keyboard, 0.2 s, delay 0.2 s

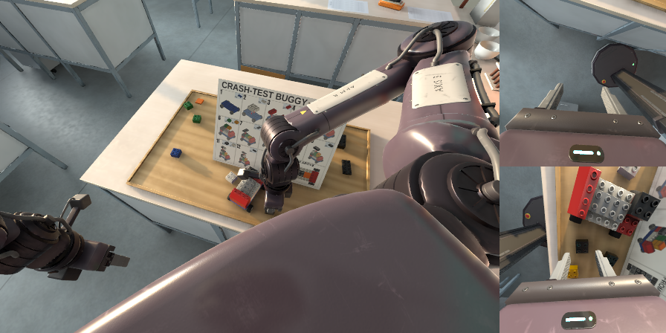R 69 592 228, 0 100 0, 13 0 99, 48. L -332 512 56, 0 100 0, 99 0 -15, 74. Base. Head -30 59. Camera 680, 0 86 51, 100 0 0

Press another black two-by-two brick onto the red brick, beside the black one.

R> d1 f1 s1
